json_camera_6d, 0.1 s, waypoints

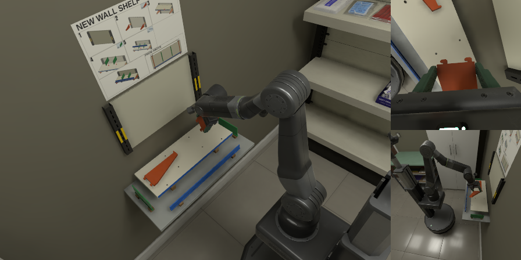R 32 -34 1253, -20 43 88, -38 -86 34, 75. Base. Camera 1858, -13 -69 -72
{"arm": {"position": [0.032, -0.034, 1.253], "rotation": [-0.902, 0.270, -0.336, -0.383, -0.859, 0.338], "gripper": 0.075}, "base": [0.000, 0.000, 0.000]}

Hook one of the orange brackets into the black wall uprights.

{"arm": {"position": [0.040, -0.073, 1.249], "rotation": [-0.954, 0.264, -0.142, -0.284, -0.949, 0.139], "gripper": 0.065}, "base": [0.000, 0.000, 0.000]}
